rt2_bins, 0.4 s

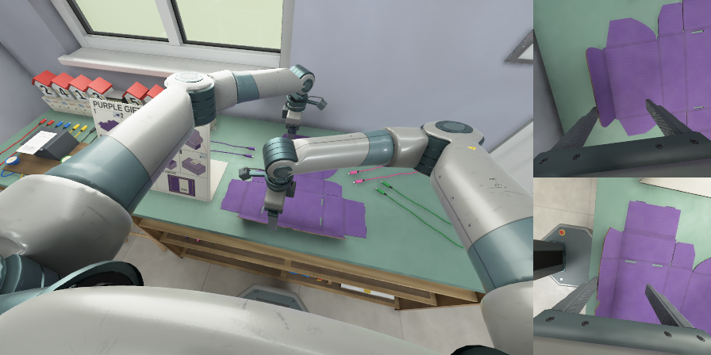R 419 42 862, 3 0 -100, 100 -1 3, 108. L 730 35 858, -3 0 -100, -100 2 3, 108. Base. Head 11 54. Camera 126 14 1450, 57 12 -82, 20 -98 0

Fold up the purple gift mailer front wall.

0 154 128 130 128 125 128 44 105 129 129 128 124 128 43 128 128 128 128 128
